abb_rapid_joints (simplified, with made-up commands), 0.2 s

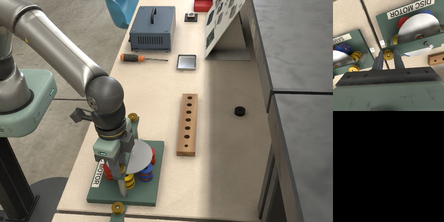R joints 42 39 8 75 -6 66 158, 527 -373 132, 0 0 -100, 20 98 0, 25. Torso joints 524. Camera 726 -932 782, -10 76 -64, 99 10 -4
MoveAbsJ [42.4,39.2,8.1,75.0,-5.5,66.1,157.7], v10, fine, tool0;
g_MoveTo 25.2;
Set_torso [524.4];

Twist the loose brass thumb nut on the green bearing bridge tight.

g_MoveTo 40.2;
